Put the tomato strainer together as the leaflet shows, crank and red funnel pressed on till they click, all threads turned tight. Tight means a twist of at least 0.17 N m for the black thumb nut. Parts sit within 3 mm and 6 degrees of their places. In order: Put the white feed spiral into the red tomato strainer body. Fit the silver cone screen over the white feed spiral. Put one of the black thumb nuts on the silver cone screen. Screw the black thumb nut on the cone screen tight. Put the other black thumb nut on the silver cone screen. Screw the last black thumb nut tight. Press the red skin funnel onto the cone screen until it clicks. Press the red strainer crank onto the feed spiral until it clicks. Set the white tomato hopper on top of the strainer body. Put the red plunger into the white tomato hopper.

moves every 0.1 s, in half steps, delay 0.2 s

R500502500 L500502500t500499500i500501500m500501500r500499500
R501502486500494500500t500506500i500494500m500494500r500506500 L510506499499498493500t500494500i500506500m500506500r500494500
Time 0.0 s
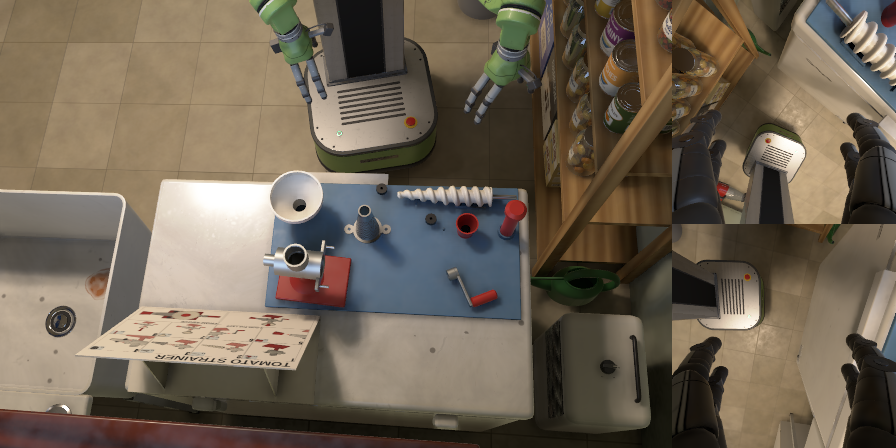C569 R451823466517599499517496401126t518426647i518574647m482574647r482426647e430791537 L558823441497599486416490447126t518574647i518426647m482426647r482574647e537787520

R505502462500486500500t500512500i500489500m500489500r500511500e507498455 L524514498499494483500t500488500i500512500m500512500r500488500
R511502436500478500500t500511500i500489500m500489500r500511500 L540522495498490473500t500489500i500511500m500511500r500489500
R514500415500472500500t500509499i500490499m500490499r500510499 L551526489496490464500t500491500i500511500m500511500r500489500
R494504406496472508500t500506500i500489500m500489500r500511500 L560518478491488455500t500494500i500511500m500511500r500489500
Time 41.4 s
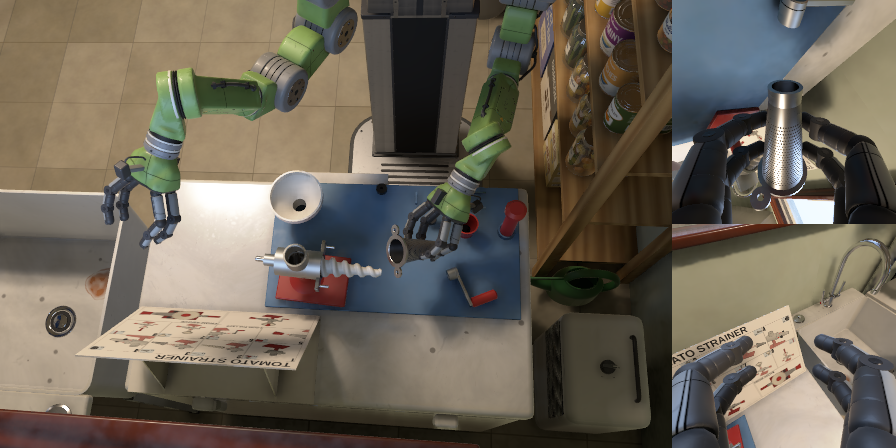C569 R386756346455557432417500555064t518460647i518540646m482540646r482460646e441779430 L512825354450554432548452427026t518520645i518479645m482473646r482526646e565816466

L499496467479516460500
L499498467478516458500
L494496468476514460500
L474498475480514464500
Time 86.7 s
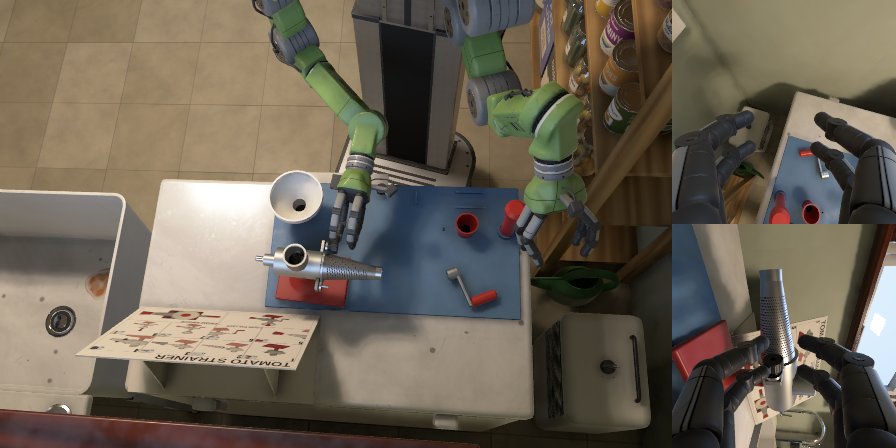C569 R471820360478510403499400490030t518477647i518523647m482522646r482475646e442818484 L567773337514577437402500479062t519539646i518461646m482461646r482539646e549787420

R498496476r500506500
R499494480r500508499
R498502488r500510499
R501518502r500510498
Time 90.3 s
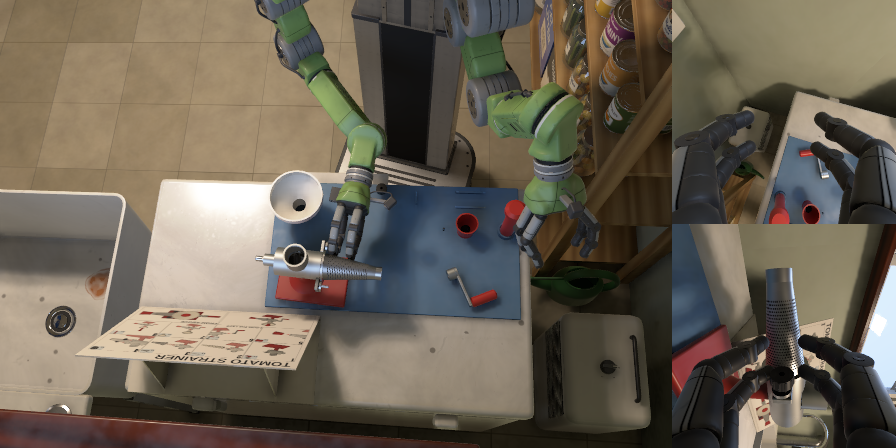C569 R470824354478509403499400491030t518477647i518523647m482523647r482481646e444819481 L567773336514577437402500479062t519539646i518461646m482461646r482539646e549787420

R498524504498500501500
R498526507
R500514513
R501504520
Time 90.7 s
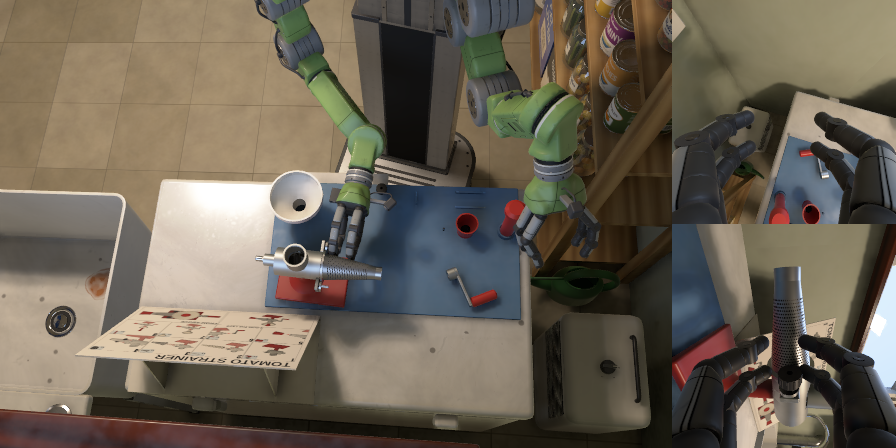C569 R470827355478508403499400491030t518477647i518523647m482525647r482478646e444819481 L567773336514577437402500479062t519539646i518461646m482461646r482539646e549787420

R501504523m500494498
R502508524m500492498
R502514521m500491497
R503518519m500489497
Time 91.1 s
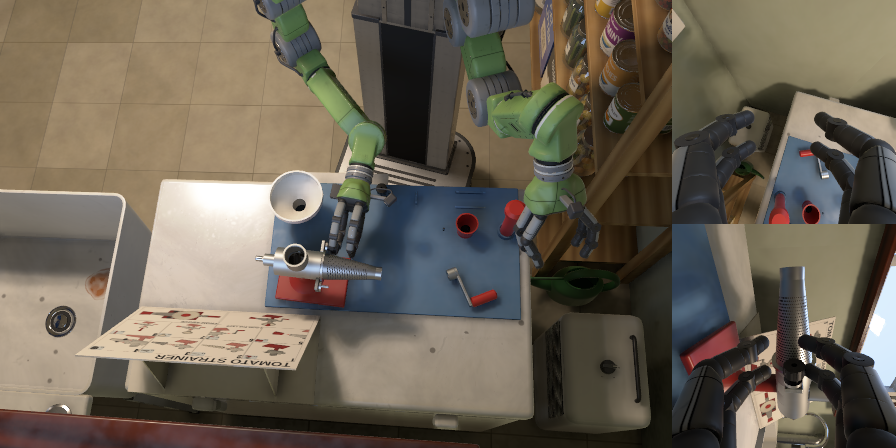C569 R470827358478508403499400492030t518477647i518523647m482529648r482477646e442819483 L567773336514577437402500479062t519539646i518461646m482461646r482539646e549787420

R502520514m500487497
R500514513m500486496
R500498513m500484496
R501478510m500483496
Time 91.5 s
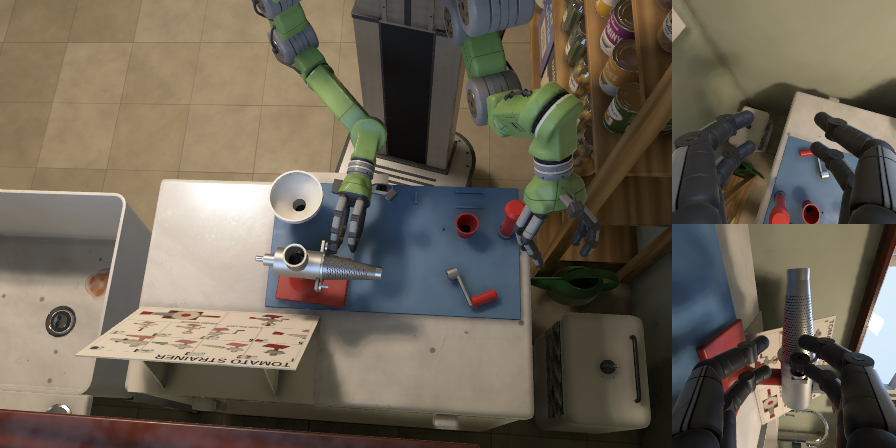C569 R471829361478508403499400492030t518477647i518523647m482530648r482477646e441819485 L567773337514577437402500479062t519539646i518461646m482461646r482539646e549787420

R500458503m500490498
R500454494m500503501
R498464486m500507502
R499482483m500507502
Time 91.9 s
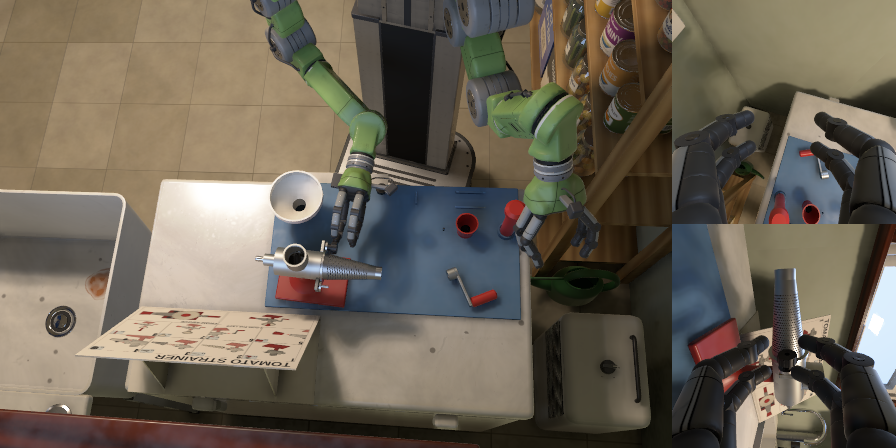C569 R471823363478508403499400491030t518477647i518523647m482515644r482477646e439818486 L567773336514577437402500479062t519539646i518461646m482461646r482539646e549787420

R497500484
R497508484m500502501
R496510480
R496506477m500501500r500502501
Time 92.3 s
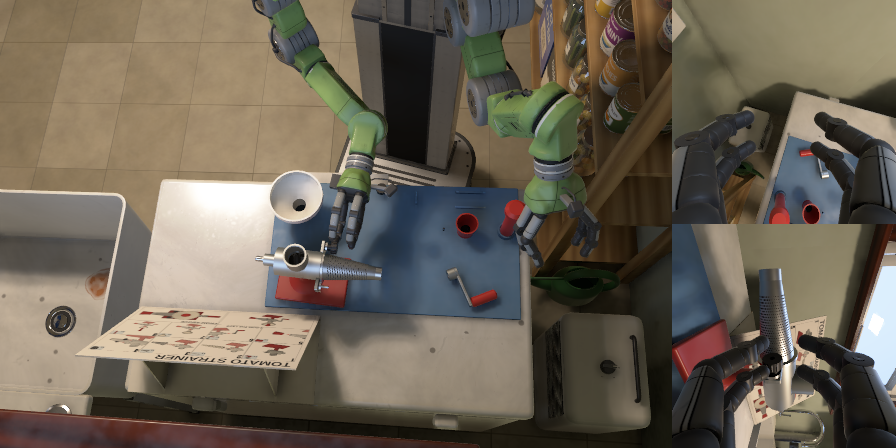C569 R471820360478509403499400491030t518477647i518523647m482522646r482475646e441818484 L568773337514577437402500479062t519539646i518461646m482461646r482539646e549787420

R496500477r500503501
R498496479r500505500
R496494480r500508499
R497502487r500509499
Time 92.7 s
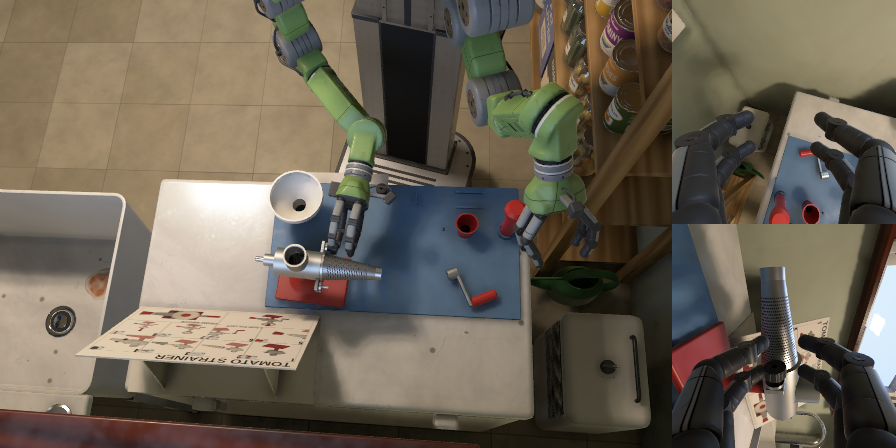C569 R470821356478509403499400491030t518477647i518523647m482523646r482472648e443819482 L567773336514577437402500479062t519539646i518461646m482461646r482539646e549787420

R500518500r500510498
R502532509r500509498
R502536509r500506498
R501528510r500499500
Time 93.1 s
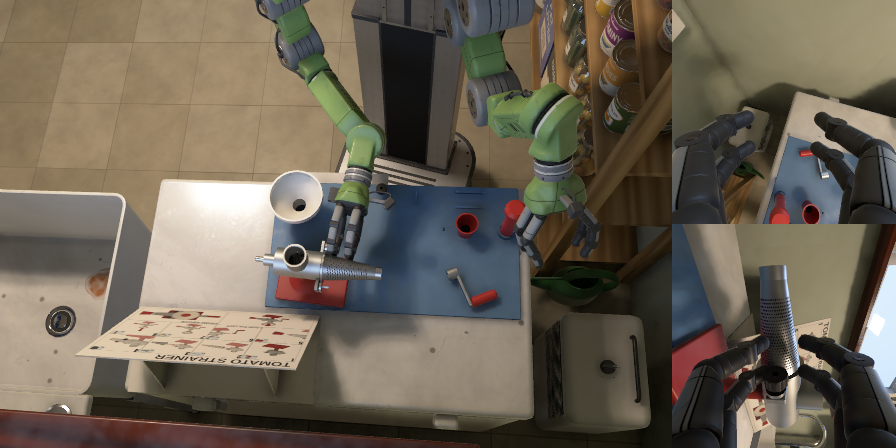C569 R470823354478508403499400492030t518477647i518523647m482523646r482479647e444819481 L567773336514577437402500479062t519539646i518461646m482461646r482539646e549787420

R502514514r500496501
R503506519
R502506521m500494499
R502510524
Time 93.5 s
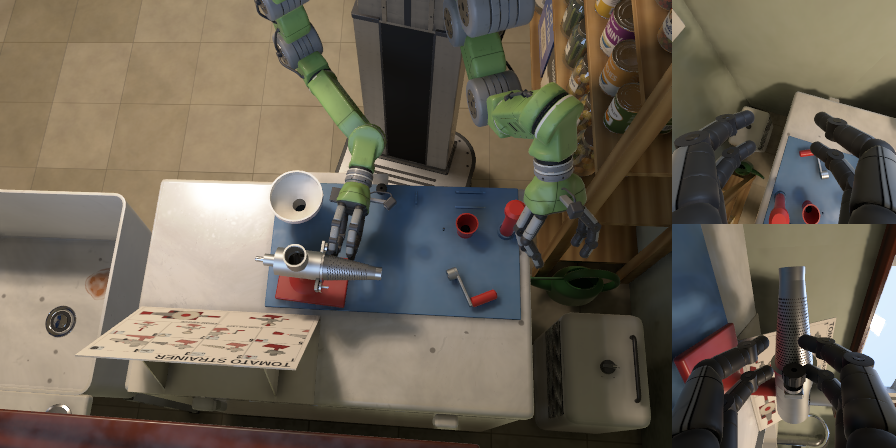C569 R470827356478508403499400492030t518477647i518523647m482528648r482479646e444819482 L567773336514577437402500479062t519539646i518461646m482461646r482539646e549787420

R502514524m500491498r500499500
R501516520m500489497
R502520514m500487497
R500512513m500487497
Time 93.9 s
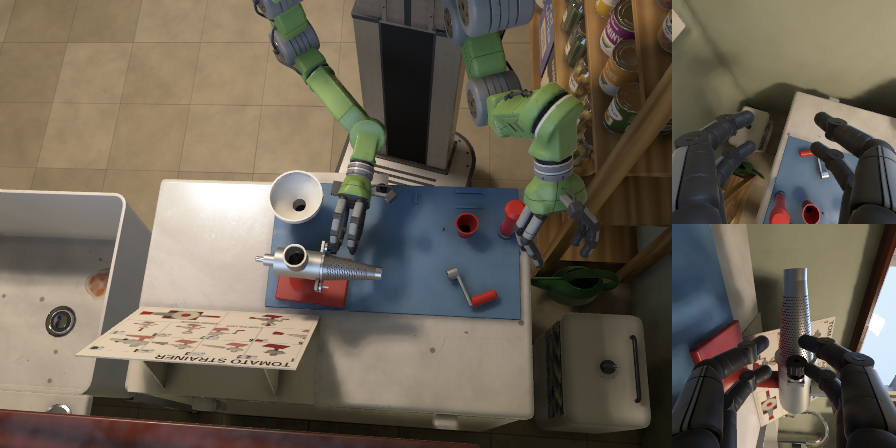C569 R471828360478508403499400492030t518477647i518523647m482530648r482477647e441819484 L567773337514577437402500479062t519539646i518461646m482461646r482539646e549787420

R500498513m500485496
R501478510m500484496
R500458503m500493498
R500454494m500504501
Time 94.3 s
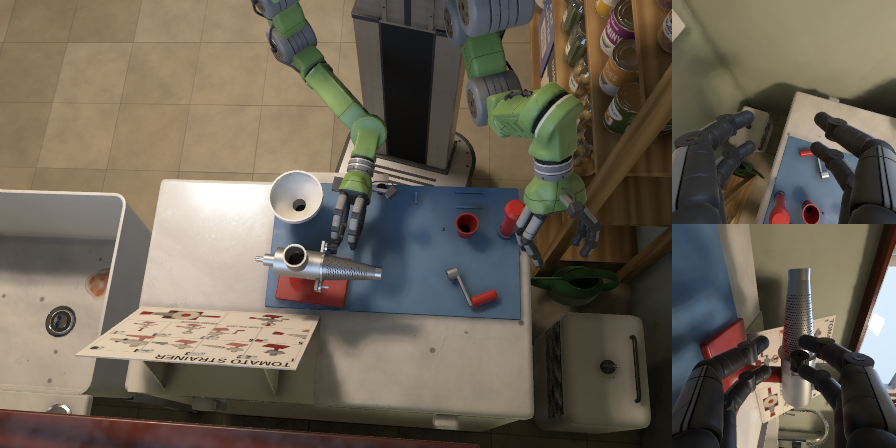C569 R471828363478508403499400491030t518477647i518523647m482520645r482477647e440819485 L567773336514577437402500479062t519539646i518461646m482461646r482539646e549787420

R497466487m500507502
R496484483
R497500484
R498506486
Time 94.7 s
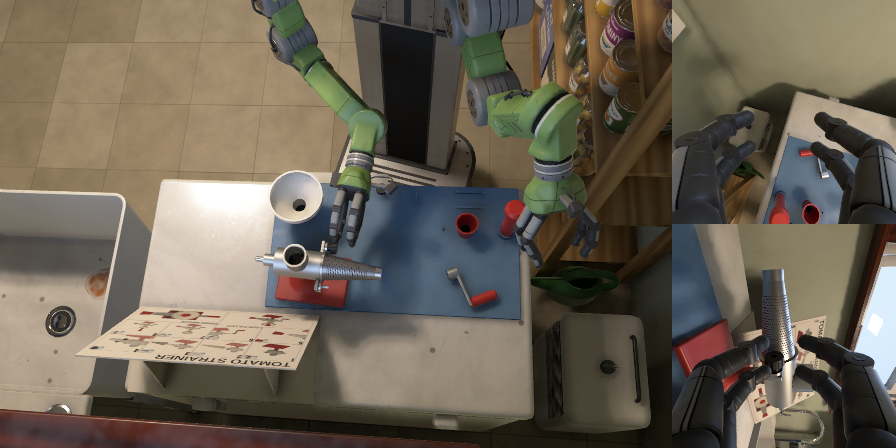C569 R471820360478509403499400491030t518477647i518523647m482522646r482476647e441818485 L567773337514577437402500479062t519539646i518461646m482461646r482539646e549787420

R497508481
R496506477r500502500
R498502476r500503500
R498496476r500505500
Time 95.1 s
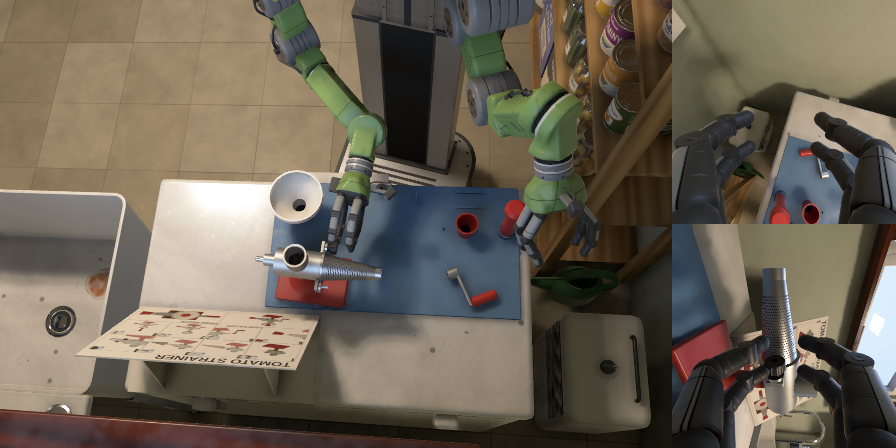C569 R470821358478509403499400491030t518477647i518523647m482522646r482474647e442818483 L567773337514577437402500479062t519539646i518461646m482461646r482539646e549787420

R498492479r500507499
R498500488r500508499
R501518502r500510498
R501524507r500510498
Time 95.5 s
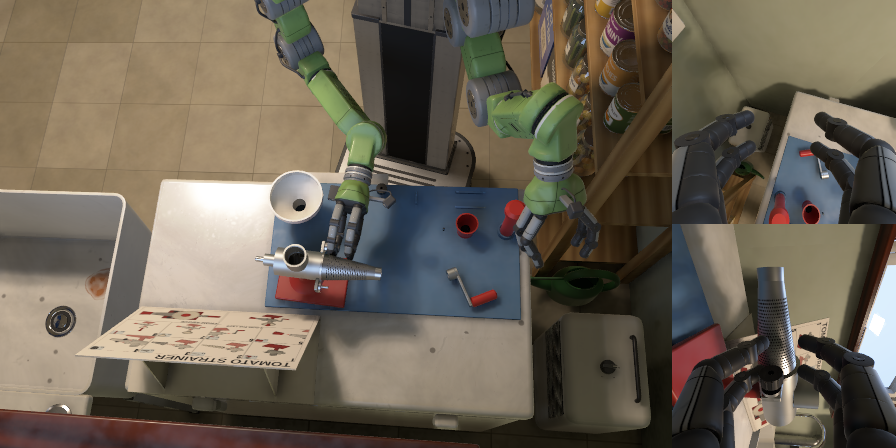C569 R470821353478509403499400491030t518477647i518523647m482522646r482472648e444819481 L567773336514577437402500479062t519539646i518461646m482461646r482539646e549787420

R501516507
Rr500502499
R500504503r500499500
Rr500498500
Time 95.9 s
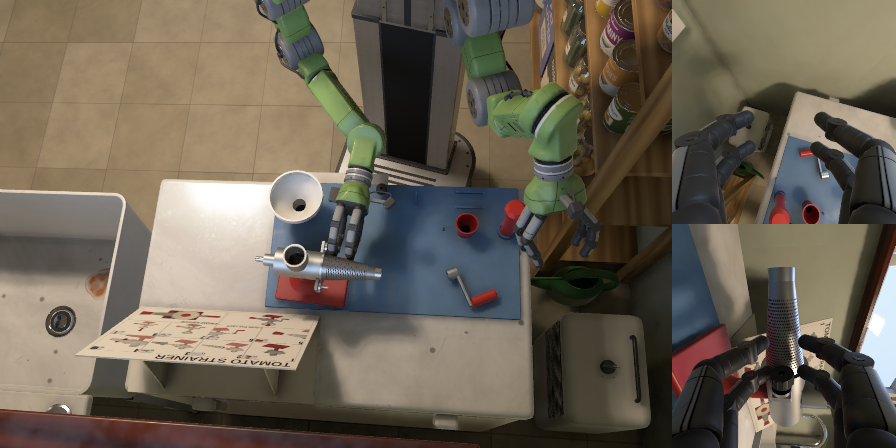C569 R470824354478508403499400492030t518477647i518523647m482522646r482481646e444819481 L567773336514577437402500479062t519539646i518461646m482461646r482539646e549787420

R498510501r500497501
R498522501502502499500
R498524504
R502514512r500499500
R503506519r500499500
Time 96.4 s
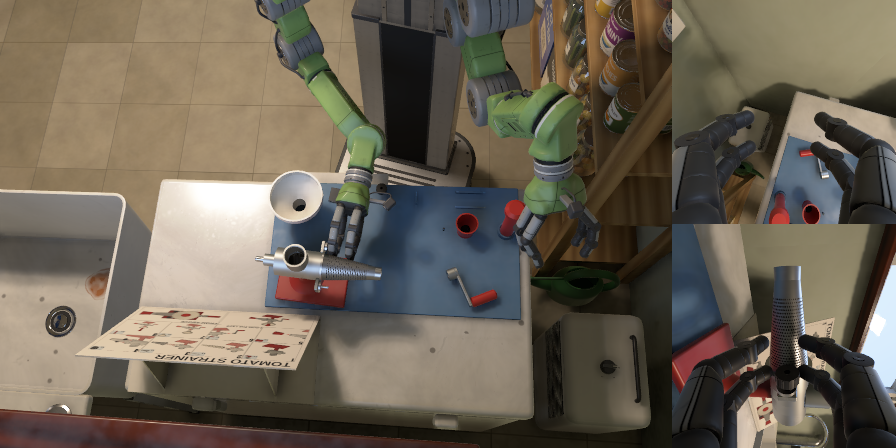C569 R470826354477509403499400491030t518477647i518523647m482523646r482479647e444819481 L567773336514577437402500479062t519539646i518461646m482461646r482539646e549787420

R502506521m500494499
R502508524m500493498
R502514524m500491498
R501518520m500488497
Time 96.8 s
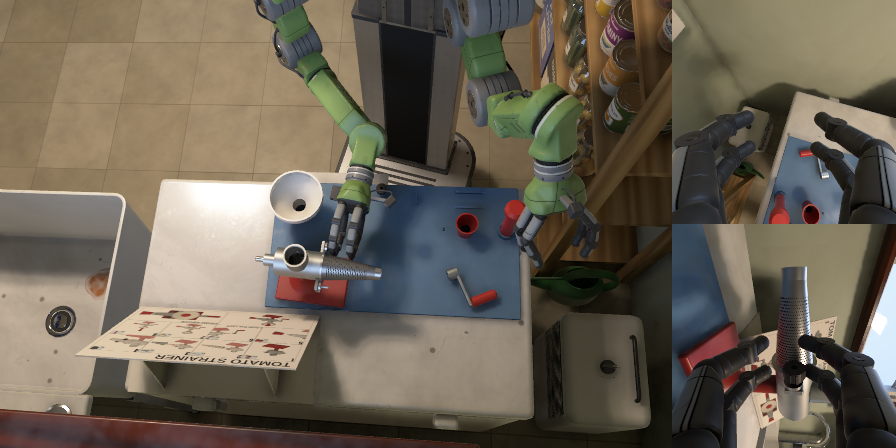C569 R470827357477509403499400491030t518477647i518523647m482529648r482478647e443819482 L567773336514577437402500479062t519539646i518461646m482461646r482539646e549787420

R502520514m500486497
R502514514m500484496
R502498514m500483496
R501478510m500481495
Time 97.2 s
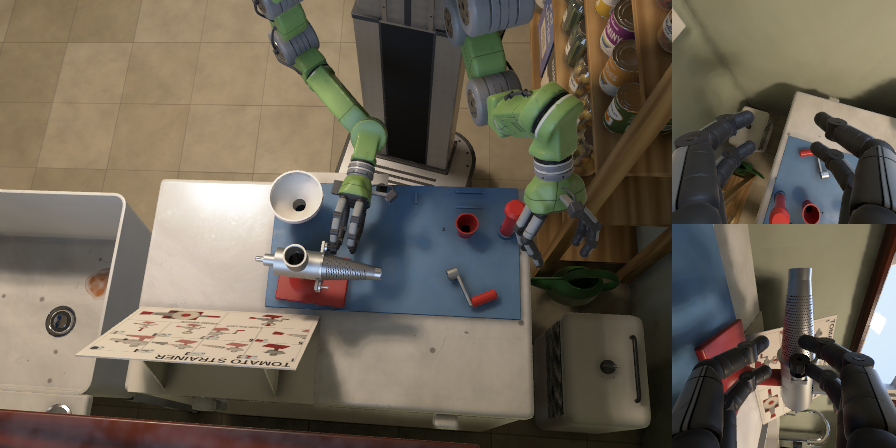C569 R471829361477509403499400491030t518477647i518523647m482531648r482477647e441819484 L567773337514577437402500479062t519539646i518461646m482461646r482539646e549787420

R500460506
R499454496m500502501
R497466487m500508503
R497484481
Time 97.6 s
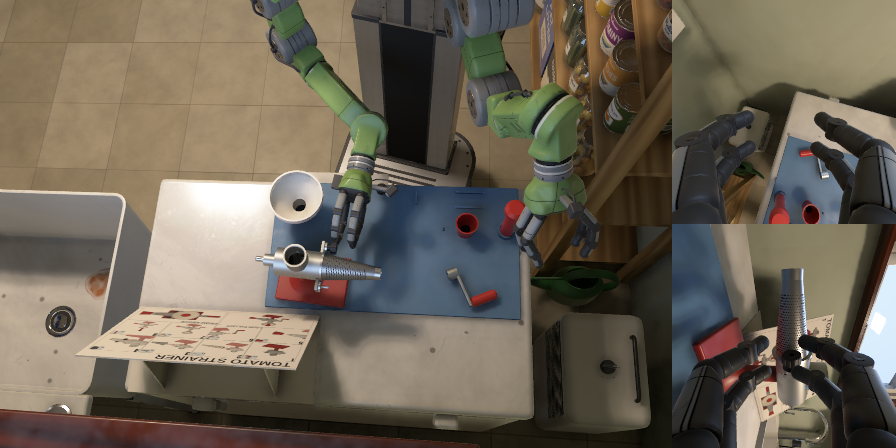C569 R471824362477509403499400491030t518477647i518523647m482514644r482477647e440818485 L567773336514577437402500479062t519539646i518461646m482461646r482539646e549787420

R497500484m500505501
R497506484
R496508477
R495506473
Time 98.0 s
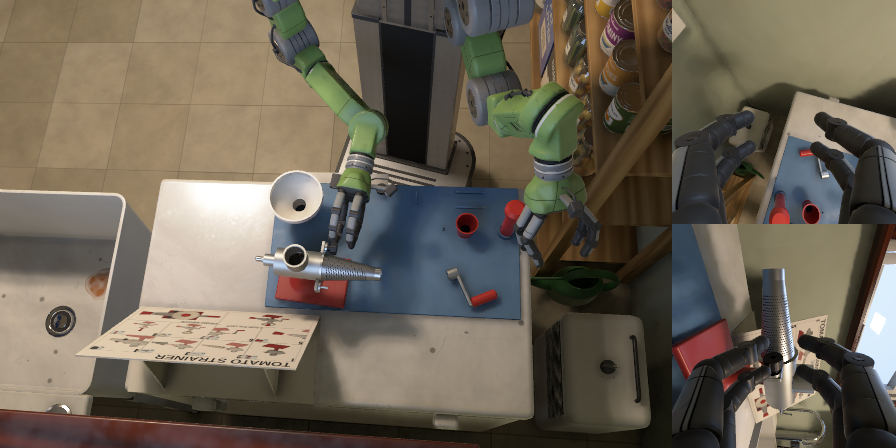C569 R471820360477510403499400490030t518477647i518523647m482522647r482477646e441818484 L568773337514577437402500479062t519539646i518461646m482461646r482539646e549787420

R495504473r500500501
R492500475
R491494474r500499502
R492502481
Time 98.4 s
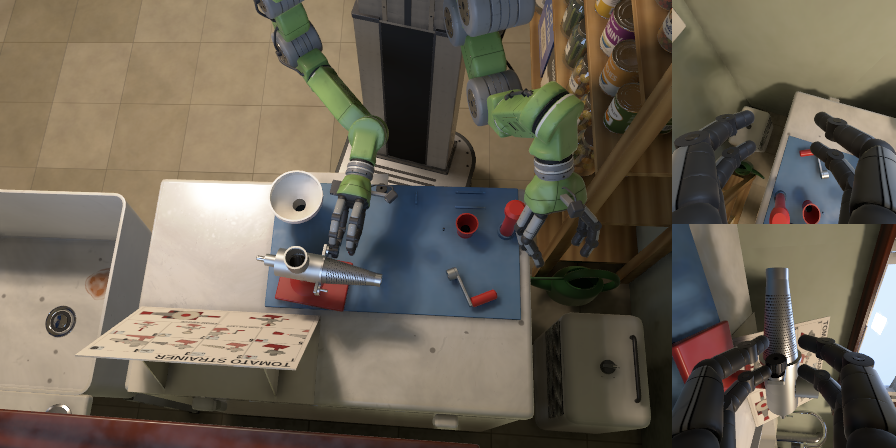C569 R471821357477510403498400490030t518477647i518523647m482523647r482477645e443819482 L568773337514577437402500479062t519539646i518461646m482461646r482539646e549787420

R498518494
R501530504r500506500
R501536507
R501528510r500502499
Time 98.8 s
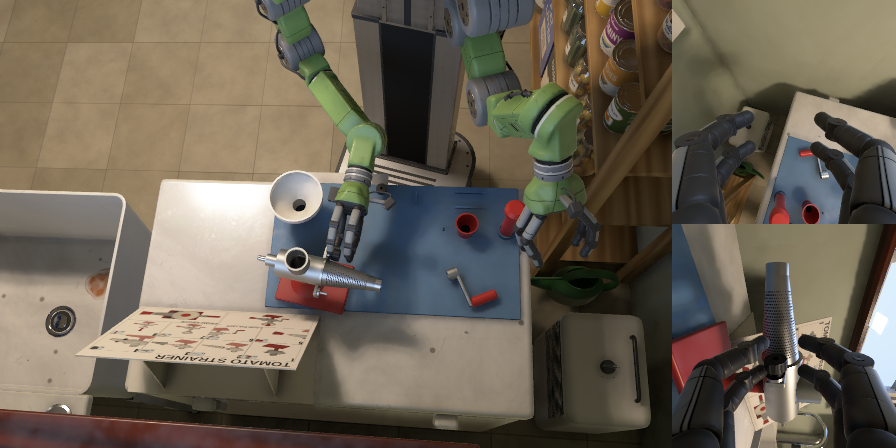C569 R469822353477510403498400491030t518477647i518523647m482523647r482474648e445819480 L567773336514577437402500479062t519539646i518461646m482461646r482539646e549787420

R502514514r500500499
R501508520
R504506523m500493499
R504506523m500494499
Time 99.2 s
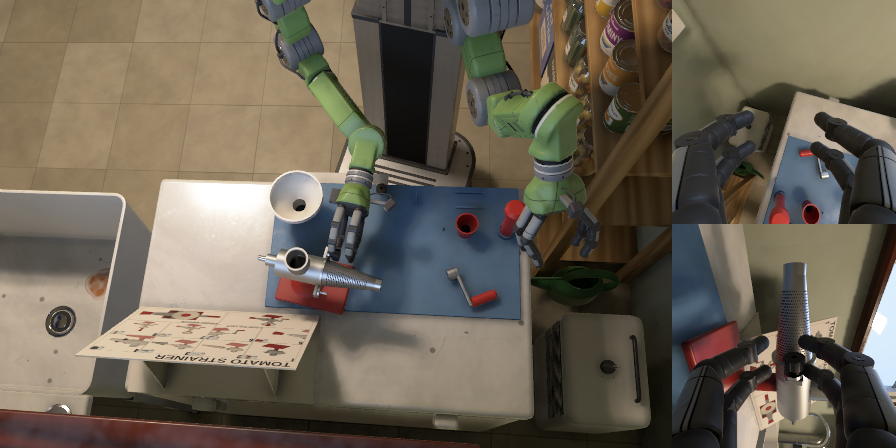C569 R470827355477509403499400491030t518477647i518523647m482528648r482478647e444819481 L567773336514577437402500479062t519539646i518461646m482461646r482539646e549787420

R501510520m500494499
R502512514m500499500
R502516512m500501500
R502508512m500502500
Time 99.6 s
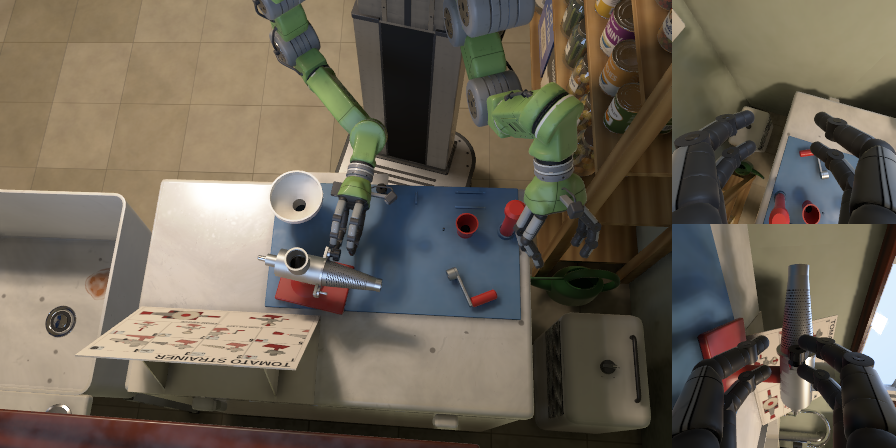C569 R470828359477509403499400491030t518477647i518523647m482522647r482477647e442819484 L567773336514577437402500479062t519539646i518461646m482461646r482539646e549787420

R502492514
R500480506509500498500
R496480493527500495500
R494482481542502494500
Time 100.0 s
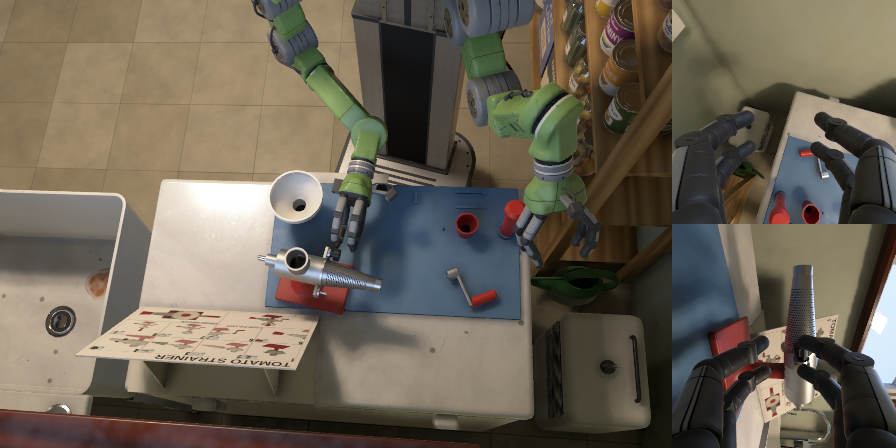C569 R471829362477509403499400491030t518477647i518523647m482523647r482477647e440819485 L567773336514577437402500479062t519539646i518461646m482461646r482539646e549787420

R496484480547500494500
R498484479549500493500
R498486476549500493500
R496490477539498493500m500507503
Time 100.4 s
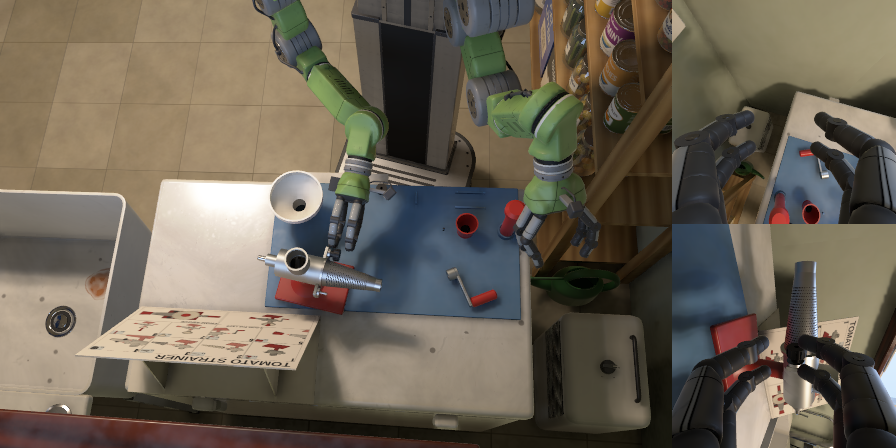C569 R470825359477534409495406467030t518477647i518523647m482521645r482477647e444817481 L567773337514577437402500479062t519539646i518461646m482461646r482539646e549787420

R497498484522498495500m500512505
Rm500517507
Rm500520508
Rm500523508
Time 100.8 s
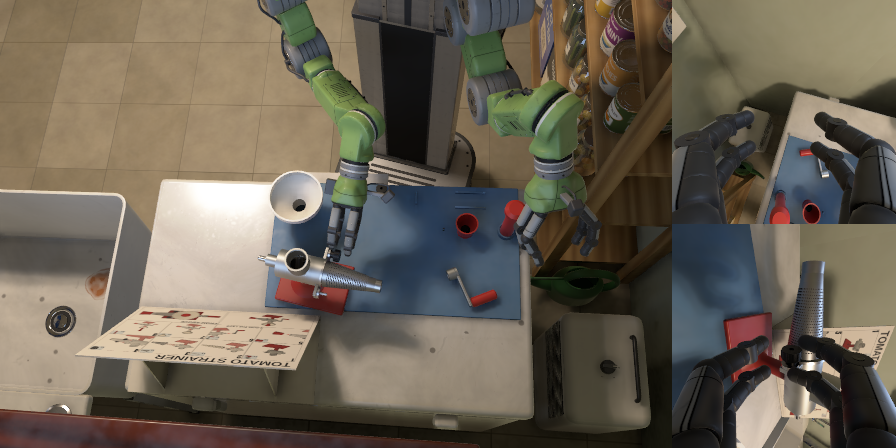C569 R470823357479557420492418444030t518477647i518523647m482511641r482477647e450815471 L568773337514577437402500479062t519539646i518461646m482461646r482539646e549787420

R497508490m500524508
Rm500525507
Rm500525506
Rm500523504
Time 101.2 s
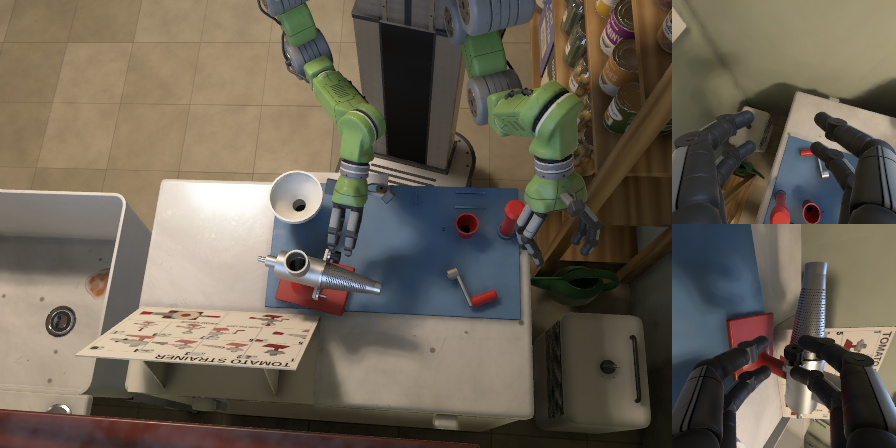C569 R470823357479557421491418443030t518477647i518523647m482515644r482477647e450815471 L568773337514577437402500479062t519539646i518461646m482461646r482539646e549787420

Rm500521503
hold
Rm500516503
Rm500514502
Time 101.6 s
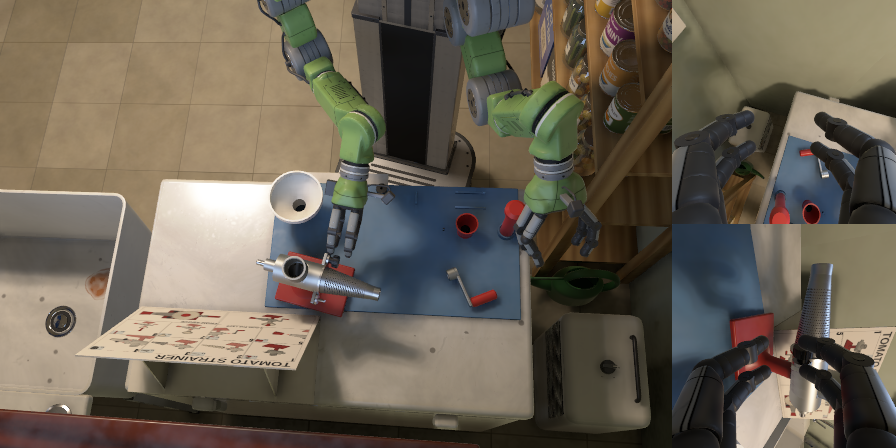C569 R470823357479557420491418443030t518477647i518523647m482525647r482477647e450815471 L568773337514577437402500479062t519539646i518461646m482461646r482539646e549787420

Rm500513502
Rm500512502
R495504497m500511502
R497504500m500510502
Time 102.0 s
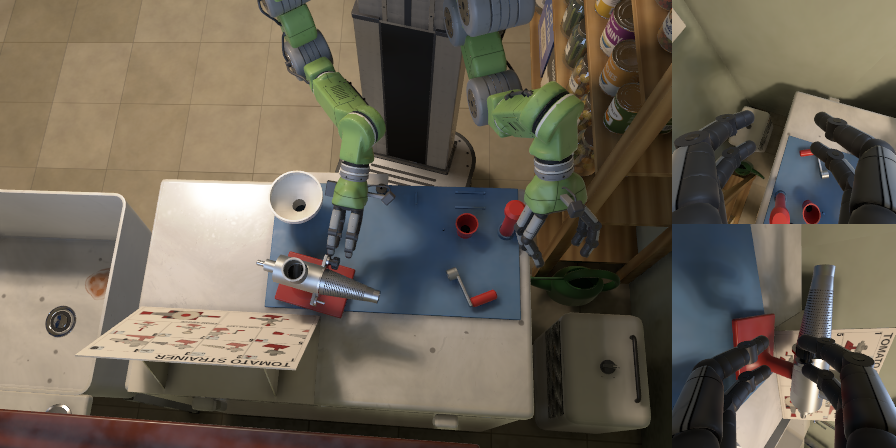C569 R470823357480557421491418443030t518477647i518523647m482528648r482477647e450815471 L568773337514577437402500479062t519539646i518461646m482461646r482539646e549787420

R498504504m500509502
R500504506m500510501
R500502506
R500500506m500513502
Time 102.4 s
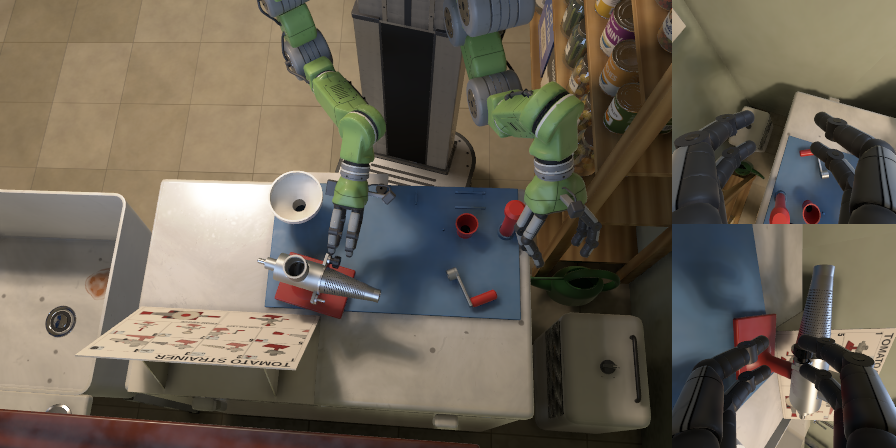C569 R471824358480557421491418443030t518477647i518523647m482524648r482477647e450815471 L568773337514577437402500479062t519539646i518461646m482461646r482539646e549787420

R502502506500500500500m500504501
R502504506m500492499
Rm500490498
R500502503
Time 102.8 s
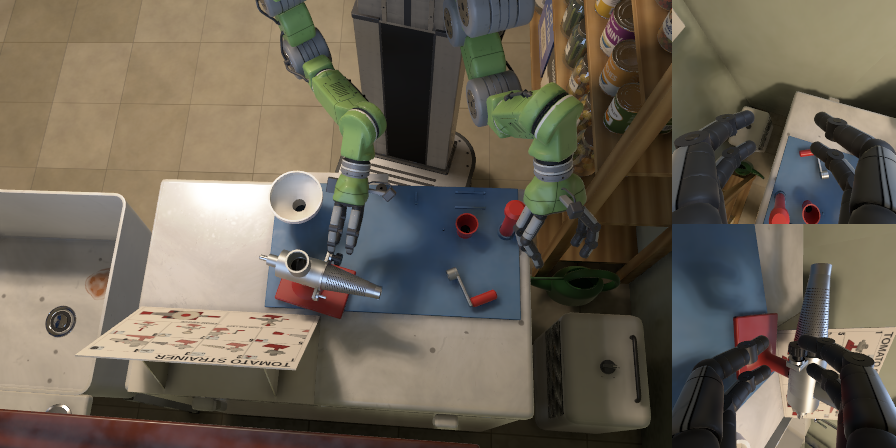C569 R471823359480557421491418443030t518477647i518523647m482533649r482477647e450815472 L567773336514577437402500479062t519539646i518461646m482461646r482539646e549787420

hold
R501502492500504500500t500504500i500496500m500495500r500504500
R506504458500520500500t500506500i500495500m500494500r500505500
R511502433498532501500t500506500i500495500m500494500r500505500
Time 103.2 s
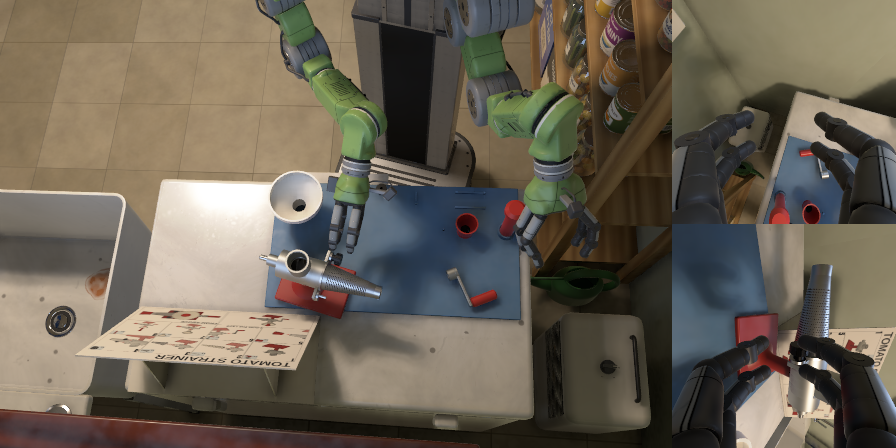C569 R471823359480557421491418443030t518477647i518523647m482524647r482477647e449815472 L567773336514577437402500479062t519539646i518461646m482461646r482539646e549787420

R510502450498524501500t500505500i500495500m500499500r500505500
R508506478t500502499i500498499m500502501r500501499
R504506492502500499500t500507497i500490496m500493498r500509496
Ri500490496m500488496r500511496
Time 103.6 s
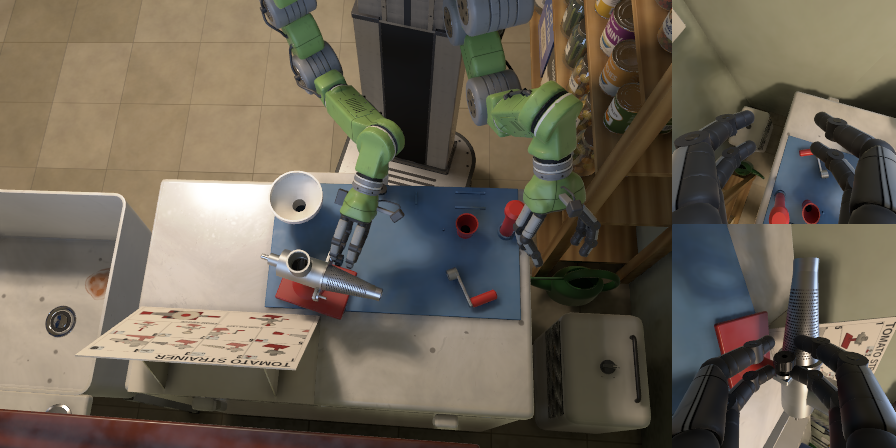C569 R472823350466556425483418446017t518484647i518517647m482516645r482482647e457814460 L567773337514577437402500479062t519539646i518461646m482461646r482539646e549787420

R500502500t500507498i500490497m500487496r500513496
Rt500504498i500494497m500486495r500514495
Rt500503499i500495498m500485495r500516495
Rt500503498i500495498m500484494r500517494
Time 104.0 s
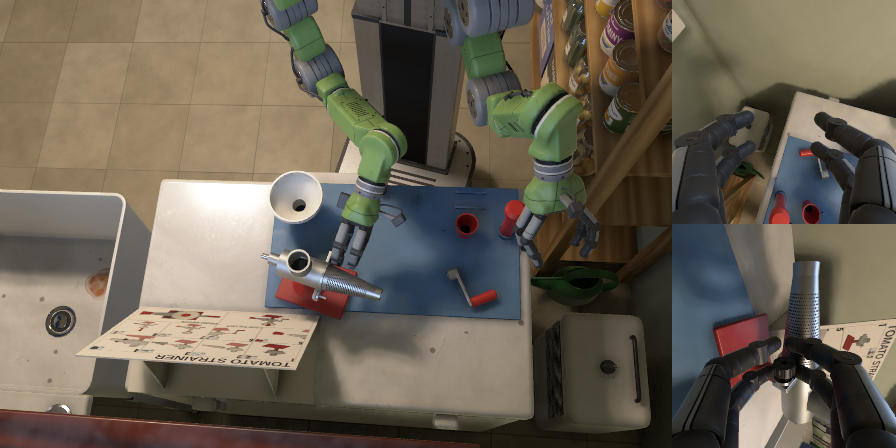C569 R472823349466557425483418446000t518491644i518507643m482518646r482482646e457814459 L567773337514577437402500479062t519539646i518461646m482461646r482539646e549787420

Rt500500501i500500501m500488496r500512496
Rt500495502i500507503m500495499r500505499
hold
Rt500499500i500502500m500491497r500510497
Rt500507497i500492496m500484494r500517494
R500504500497500500500t500511495i500485493m500478491r500523490
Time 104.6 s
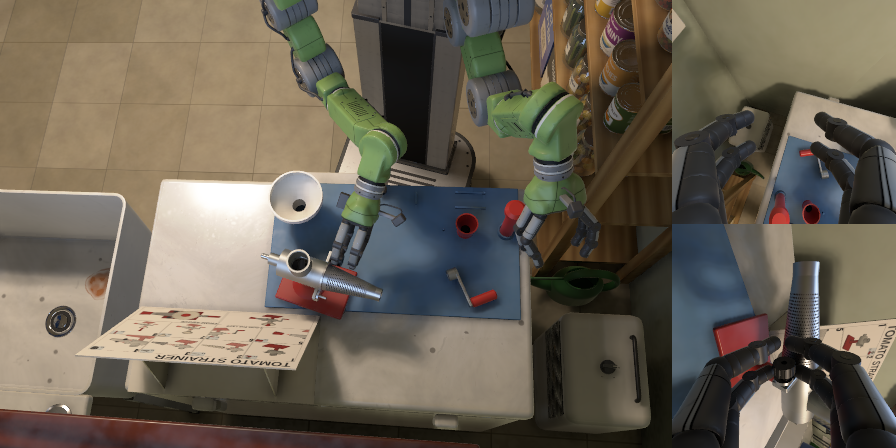C569 R472823349466557425483418446005t518489645i518510645m482518646r482481647e457814459 L567773337514577437402500479062t519539646i518461646m482461646r482539646e549787420

R500504500487500503500i500487494m500477491r500523490
R500506503477500507500t500503499i500495498m500483494r500518493
R500506503471498509500t500496502i500505503m500494499r500507498
R500506503469498510500t500494502i500508503m500496499r500505499
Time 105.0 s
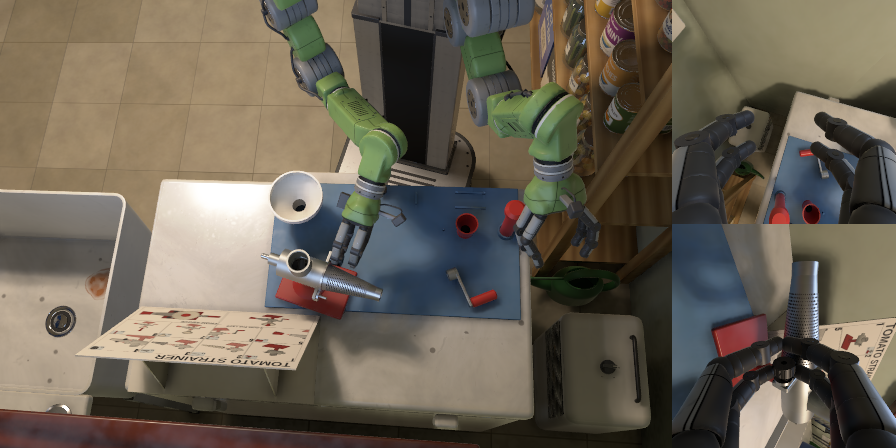C569 R472824349465554423483416449000t518493643i518505642m482517646r482482646e457814460 L567773336514577437402500479062t519539646i518461646m482461646r482539646e549787420

R501506502469500510500m500495498
R501506502469500510500t500496502i500506503m500495500r500504501
R500506503469498510500i500503502r500505500
R500506503469498510500m500494499r500506500
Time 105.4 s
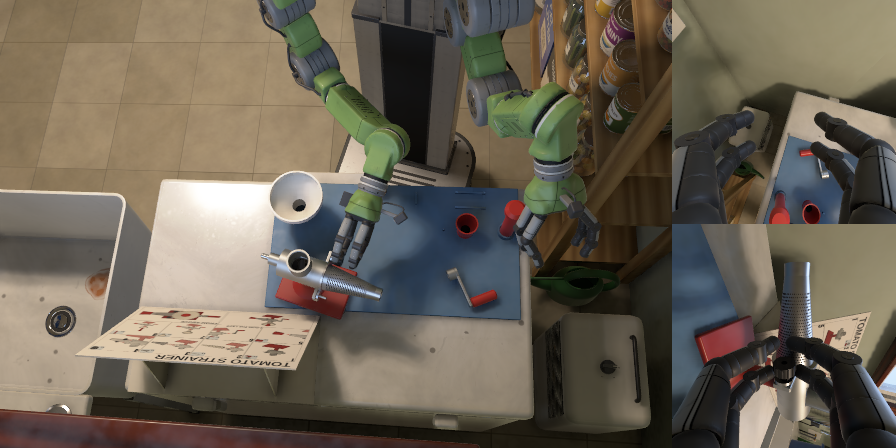C569 R472824349463534414489406467007t518488645i518511645m482518647r482482646e454817466 L567773337514577437402500479062t519539646i518461646m482461646r482539646e549787420

R500506503469500510500m500493498r500507499
R498506501469500510500r500507499
R500506500471500509500m500492497r500508498
R500506500471500509500m500491497r500509498
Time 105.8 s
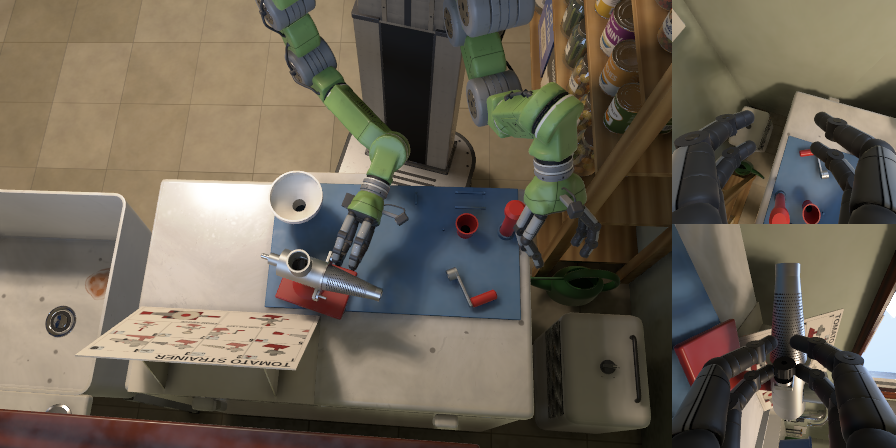C569 R472824350461512409496401488012t518486647i518514647m482518648r482482648e452819469 L567773336514577437402500479062t519539646i518461646m482461646r482539646e549787420

R500506500469500510500m500490496
R500504500472498510500m500489496r500510497
R500502500482498507500m500488495
Rm500487495r500510497
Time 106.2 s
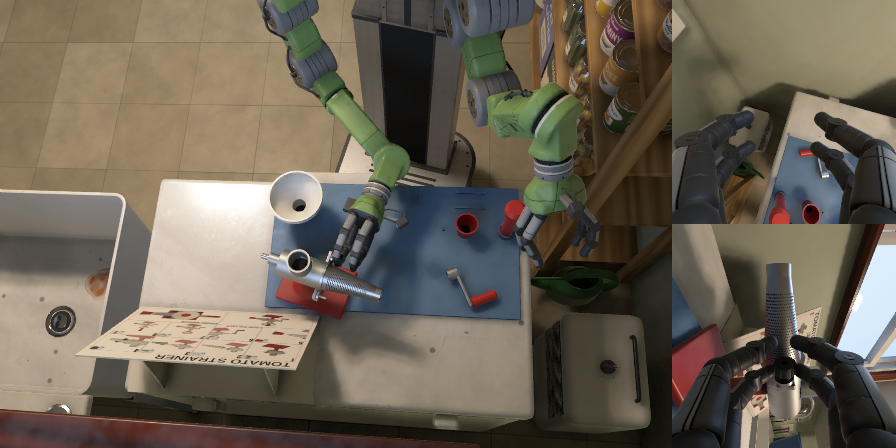C569 R472824349461490409503400509012t518486647i518514647m482518648r482483648e452821469 L567773336514577437402500479062t519539646i518461646m482461646r482539646e549787420

Rm500487494r500511496
Rm500486494r500512496
Rt500497500i500503500m500489494r500509496
Rt500491500i500509500m500495495r500503497
